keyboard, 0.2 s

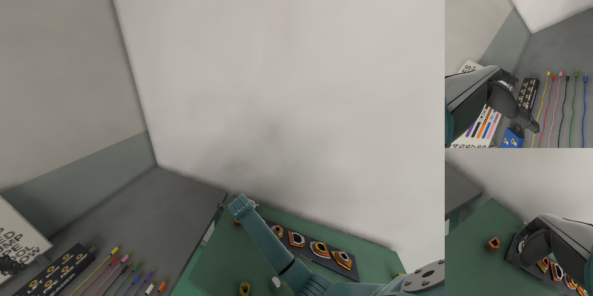R 109 620 430, 0 100 0, 55 0 84, 24, tips 15 19 124, 15 75 126, 7 43 74. L -471 433 113, 0 100 0, 42 0 -91, 96, tips 15 12 123, 21 -106 124, 4 -106 125. Base. Head -25 30. Camera 690, 0 50 87, 100 0 0

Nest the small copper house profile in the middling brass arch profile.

R> a16 f2 w4 e9
